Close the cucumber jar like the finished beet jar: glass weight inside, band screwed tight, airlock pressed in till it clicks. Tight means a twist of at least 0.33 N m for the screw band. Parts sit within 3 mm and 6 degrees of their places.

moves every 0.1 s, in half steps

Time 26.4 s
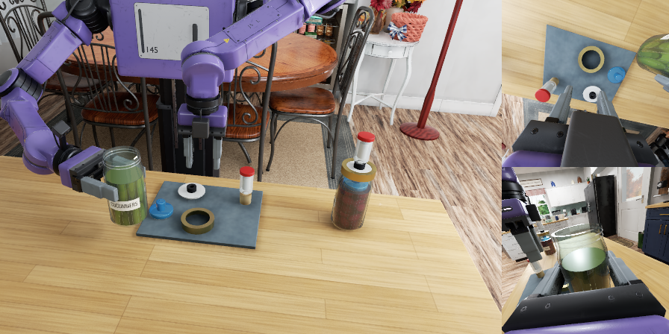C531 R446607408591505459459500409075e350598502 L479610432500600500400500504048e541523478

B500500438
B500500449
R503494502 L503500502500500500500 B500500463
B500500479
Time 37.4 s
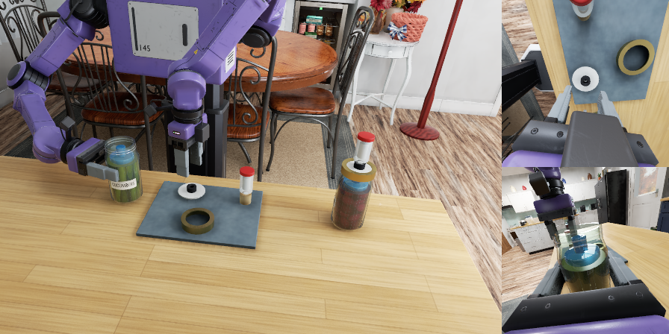C531 R437622446595505468468500405075e340604533 L472626450500600501462500408050e522506474

L506560502e470524473
L502532501e483514486
Le490506493
L502506501
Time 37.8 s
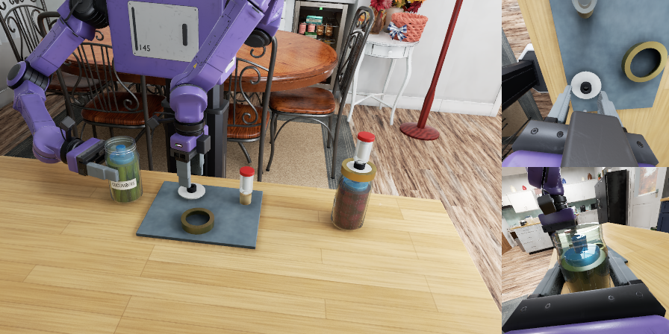C531 R437622446595505468468500405075e340604533 L472631450500600500462500407050e519509471

L502502501500498500500
hold
hold
L500516500
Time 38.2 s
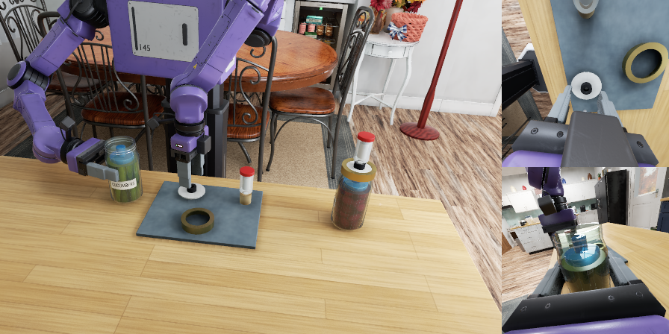C531 R437622446595505468468500405075e340604533 L473632451500600500463500407050e518509471

L500532497
L500542497e480524480
L500538497e481524482
L500526500e489516487
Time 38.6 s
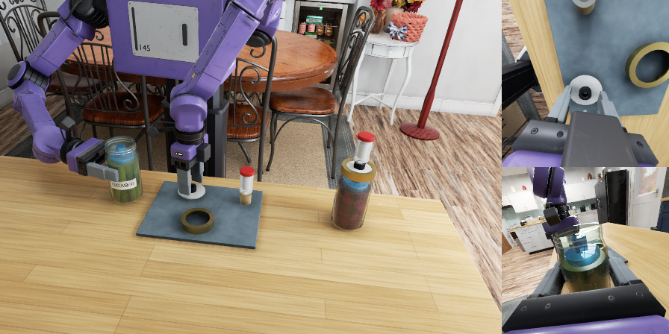C531 R437622446595505468468500405075e340604533 L472637450500600501463501407050e516512468

Le495508494
hold
L500502500500500500462
hold
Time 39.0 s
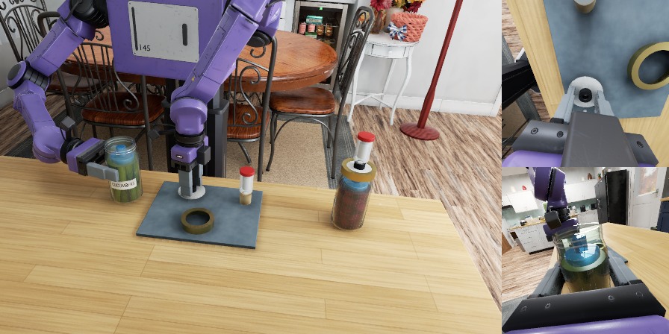C531 R437622446595505468468500405075e340604533 L473638450500600501463501407025e515513468

hold
hold
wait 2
L500478500
L500452500
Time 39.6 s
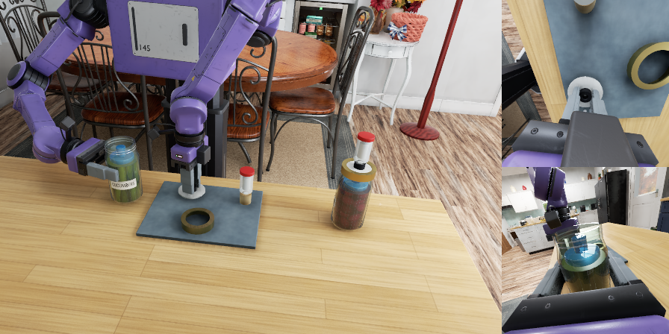C531 R437622446595505468468500405075e340604533 L472637450500600501463501407022e515513468

L496414499e541456539
L493386500e552448552
L483366500e553446557
L472360497500500500500e544448559
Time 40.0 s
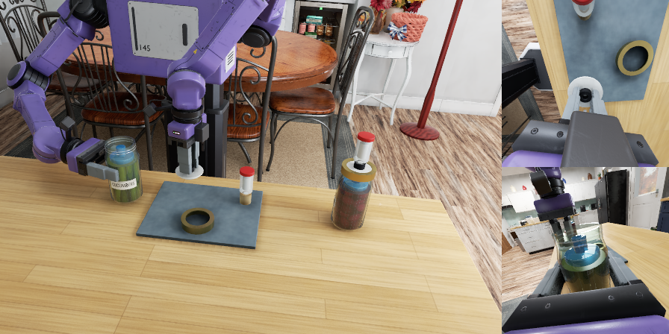C531 R437622446595505468468500405075e340604533 L471621450500600500463500407022e522506474

L455362497e522454552
L435370495e498462540
L410390495e465472522
L387414493e433482504
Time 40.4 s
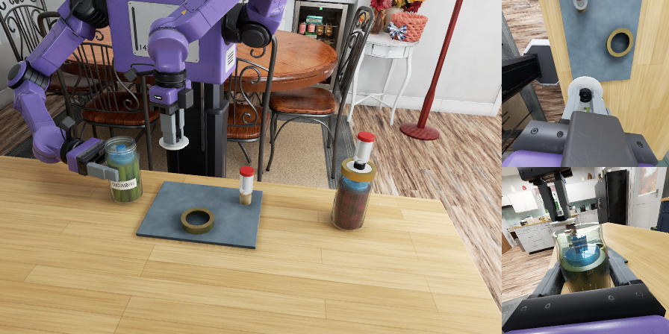C531 R437622446595505468468500405075e340604533 L461602449500600500463500407022e523499481

L369444490e409496489
L359466490e392506482
L368486492e385508489
L387498493e394508493
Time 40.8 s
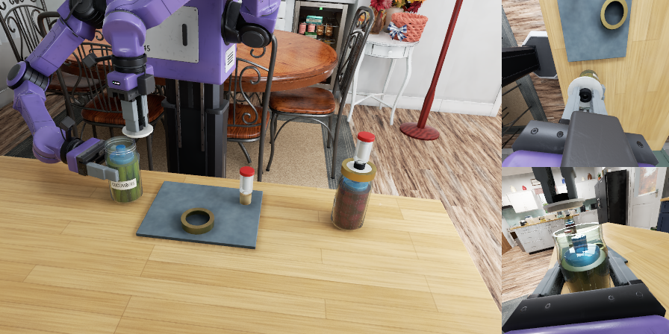C531 R437622446595505468468500405075e340604533 L441596448501600500463501407022e508499480

L419508496e421510497
L451512497
L477512498
L491506499
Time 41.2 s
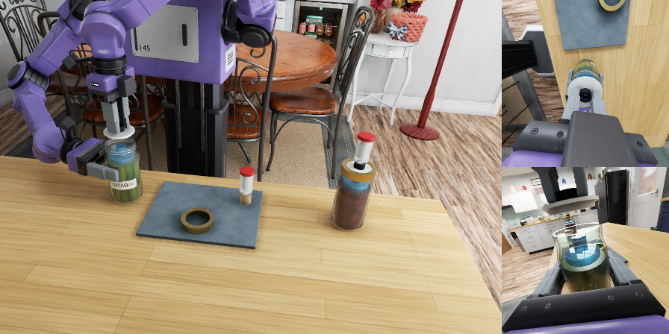C531 R437622446595505468468500405075e340604533 L433598447500600500463500407022e498500479

hold
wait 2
L500508500
L500514500
L502522501
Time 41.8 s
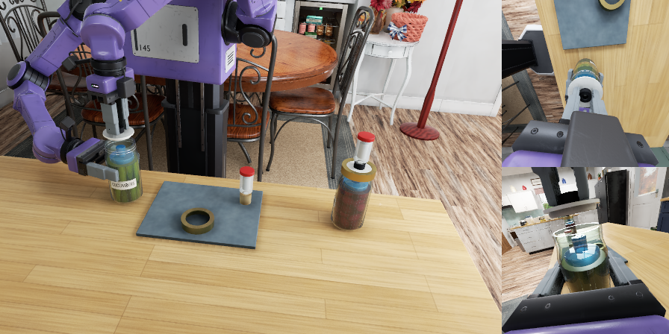C531 R437622446595505468468500405075e340604533 L433599447500600500463500407022e498501479

L502526501
L502528501
L500526500
L500522500
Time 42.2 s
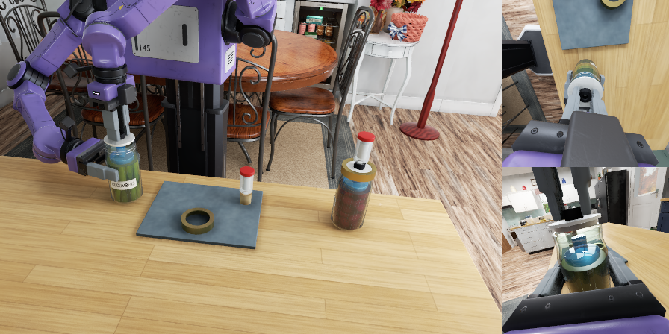C531 R437622446595505468468500405075e340604533 L433602447500600500463500407022e496502478

L500518500500500500513
hold
hold
hold
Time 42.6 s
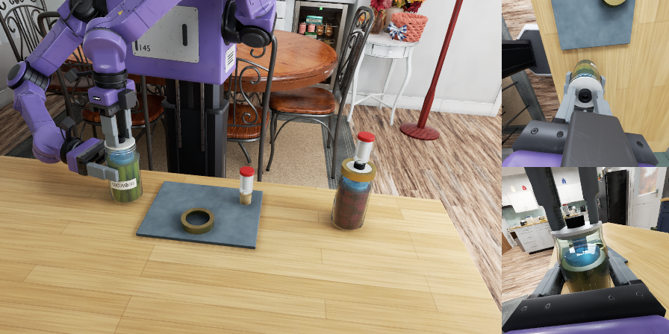C531 R437622446595505468468500405075e340604533 L433605447500600500463500407035e495503477

hold
hold
L507480497
L516464492
L546456477e551484504
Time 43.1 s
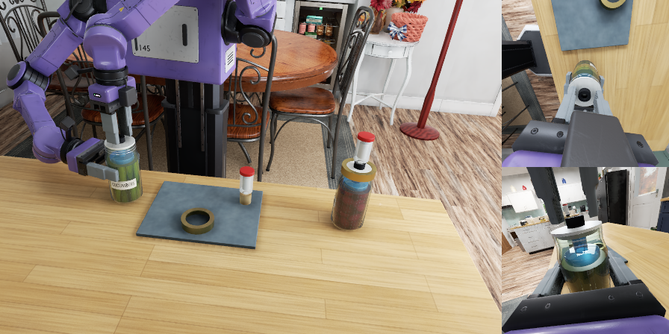C531 R437622446595505468468500405075e340604533 L434602447500600500463500407035e496502478

L579462458500498500540e572488500
L608476442500496500540e588494497
L623488435500494500540e591502496
L629502433500494500515e590508495
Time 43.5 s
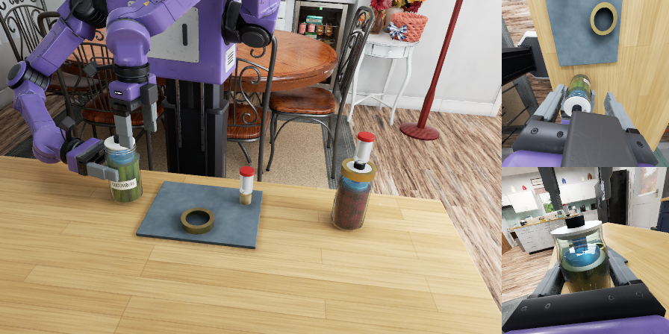C531 R437622446595505468468500405075e340604533 L446598440500600500464500407077e508501478

L629510433e585514492
L624528434500496500500e575522487
L619546437501496498500e566532480
L607574444500494497500e550542474
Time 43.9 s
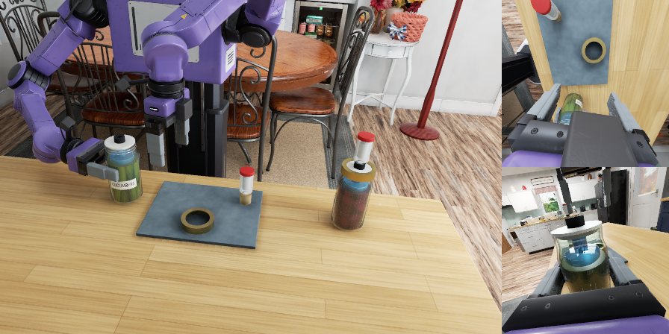C531 R437622446595505468468500405075e340604533 L467603428499600500467500406090e520503476

L592594450
L573616464498494499500
L553626474
L534622483500496500500e493560455
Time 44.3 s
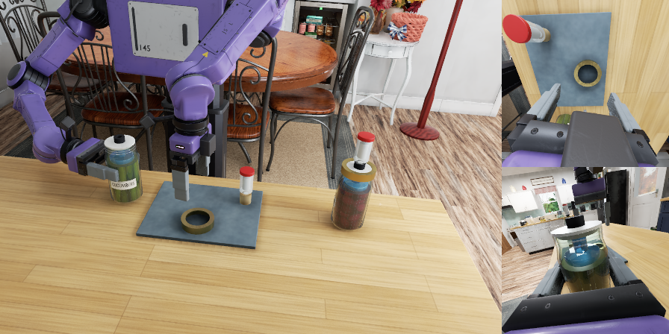C531 R437622446595505468468500405075e340604533 L478619422500600500470500405090e524511471

L521606491500496500500e488554462
L510578497e488542472
L504552498e490526483
L500528500e494514491
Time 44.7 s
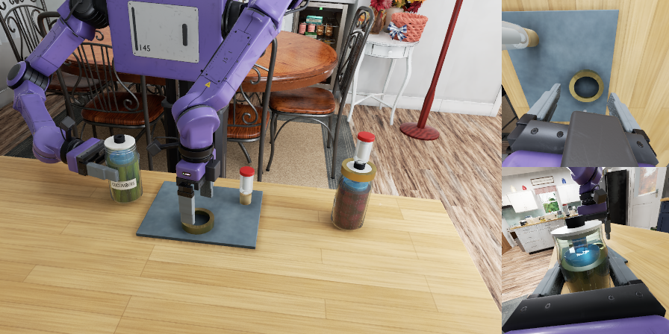C531 R437622446595505468468500405075e340604533 L480631421500600501471501404090e522519466

Le496506495
hold
hold
hold
L500520500
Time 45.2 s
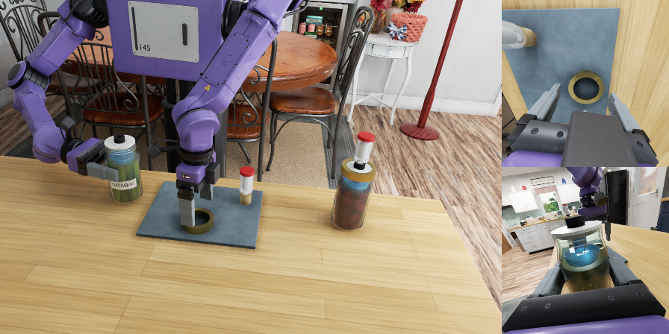C531 R437622446595505468468500405075e340604533 L480632421500600500471500404090e522519465

L500538497
L500550497
L498546496
L498532499
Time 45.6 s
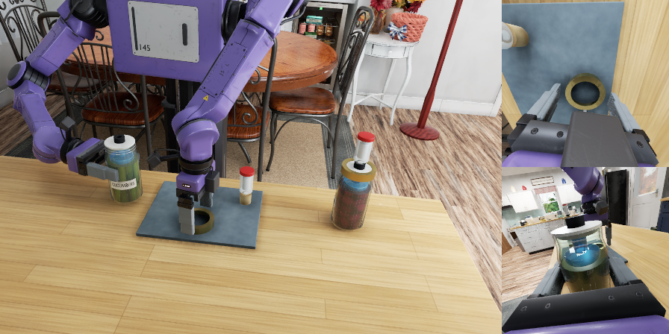C531 R437622446595505468468500405075e340604533 L480638421500600501471501404090e520523463

hold
hold
L502502501498500499472
Le504502501
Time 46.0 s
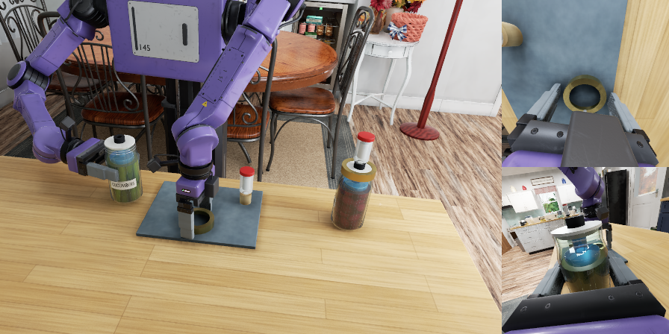C531 R437622446595505468468500405075e340604533 L479641421500600500471500404082e519524462

hold
hold
hold
hold
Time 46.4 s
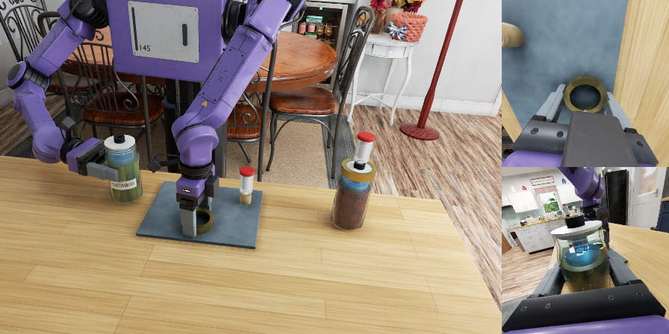C531 R437622446595505468468500405075e340604533 L480641421500600500471500404073e519524462

L499478502
L497452500
L489416505
L480388510e518438537
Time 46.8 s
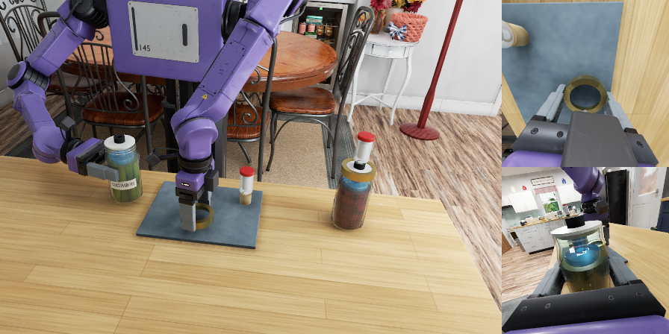C531 R437622446595505468468500405075e340604533 L479635421500600500471500404073e520521464

L466374520
L450370528
L433378538
L416388548e474440540
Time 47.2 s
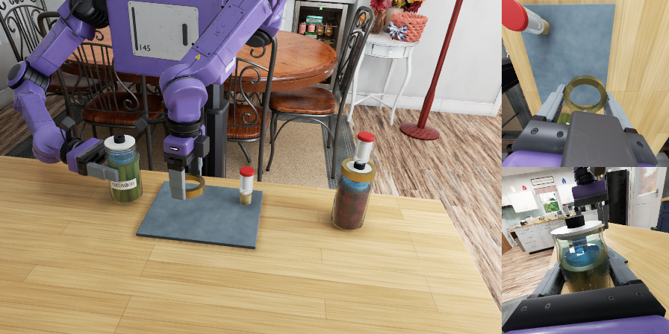C531 R437622446595505468468500405075e340604533 L473616424500600499471499404073e521510471

L404402555
L395414560502500501500
L389426563
L384436567e436468528
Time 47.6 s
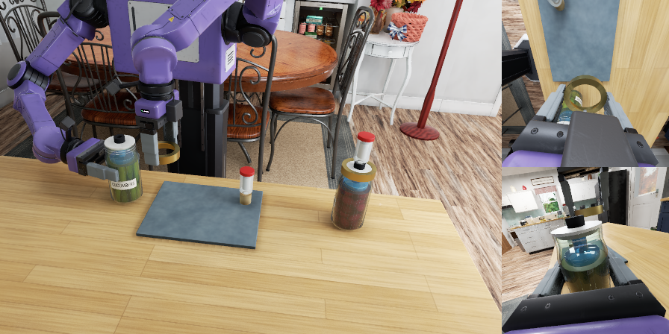C531 R437622446595505468468500405075e340604533 L458602433500600500471500404073e514502476

L380446569e431476524
L380460569
L393488561e417488524
L414514552e417496520
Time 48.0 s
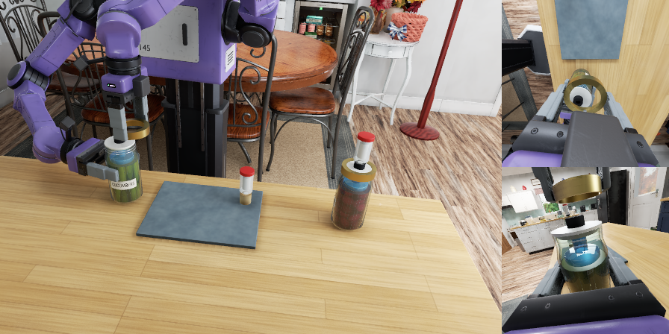C531 R437622446595505468468500405075e340604533 L440596443500600500471500404073e503499480

L444528534
L470528518
L488520506
hold
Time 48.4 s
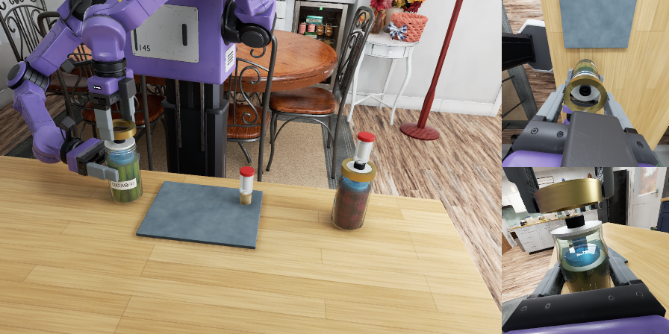C531 R437622446595505468468500405075e340604533 L433599447500600500471500404073e495499481

hold
hold
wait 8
L500506500
L499514502
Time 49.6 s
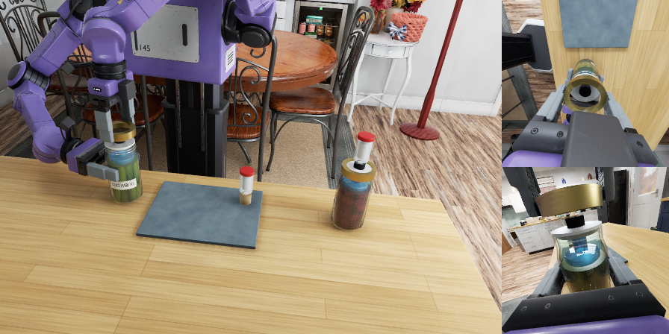C531 R437622446595505468468500405075e340604533 L433600447500600500471500404073e495499481

L499522502
L500524500
L502522501
L502520501
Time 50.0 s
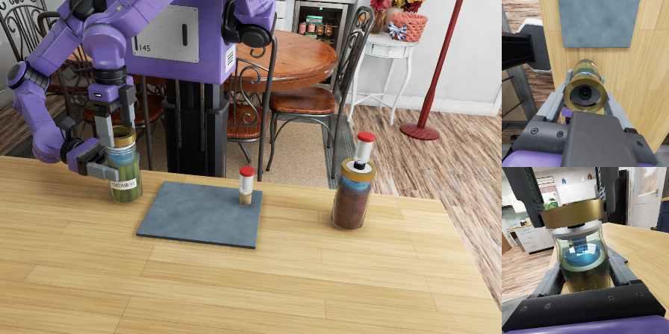C531 R437622446595505468468500405075e340604533 L433603447500600500471500404073e493501480

L502518501
L502520501
L500520500
L500518500500504500500
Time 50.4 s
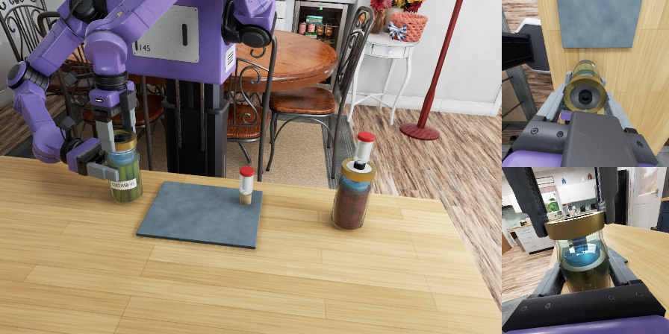C531 R437622446595505468468500405075e340604533 L433606447500600500471500404073e492502480

L500512500500524500500
L502510501500550500500e518516478
L502510501500584500500e532526466
L502510501500612500500e540534457
